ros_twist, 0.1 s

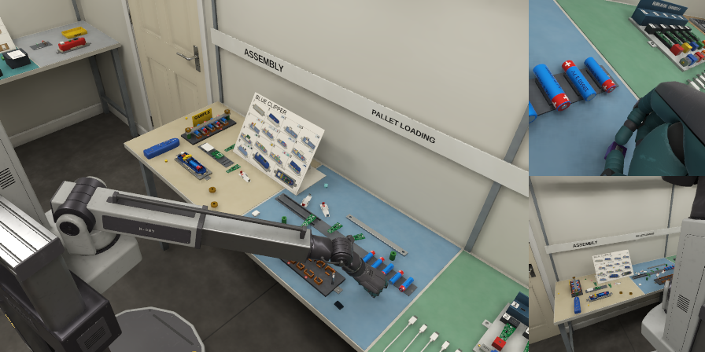R 526 -747 849, 17 5 -98, 29 -96 0, 0, tips 18 36 104, 19 59 104, 6 35 82, -8 30 73, -18 31 66. Base. Camera -373 -975 2065, 61 45 -65, 59 -81 -1

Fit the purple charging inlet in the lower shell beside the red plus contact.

twist: {linear: {x: 0.030, y: 0.189, z: 0.105}, angular: {x: -0.02, y: 0.03, z: -0.14}}
gripper: {position: 0.000}
thumb: {thumb_x: 0.000, thumb_y: 0.000, thumb_z: 0.000}
index: {index_x: 0.000, index_y: 0.000, index_z: 0.000}
middle: {middle_x: 0.000, middle_y: 0.000, middle_z: 0.000}
ring: {ring_x: 0.000, ring_y: 0.000, ring_z: 0.000}
little: {little_x: 0.000, little_y: 0.000, little_z: 0.000}
cmd_vel: {linear: {x: 0.000, y: 0.000}, angular: {z: 0.00}}
